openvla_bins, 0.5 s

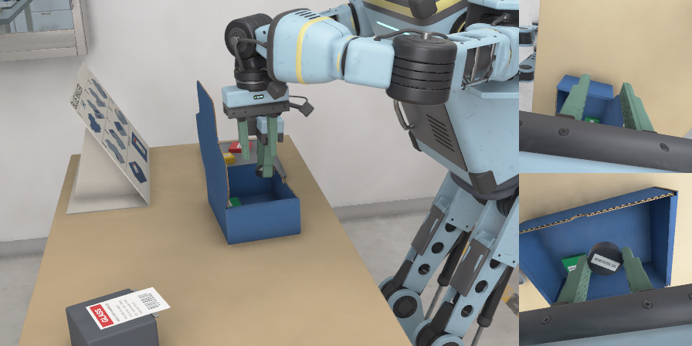R 11 -12 1587, -3 94 35, 23 35 -91, 40. L -1 -41 1343, 6 93 36, -97 15 -21, 39. Base. Camera 1487, -5 -93 -36

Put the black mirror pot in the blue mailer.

129 186 122 128 128 128 80 128 128 128 128 128 128 91 128 128 128
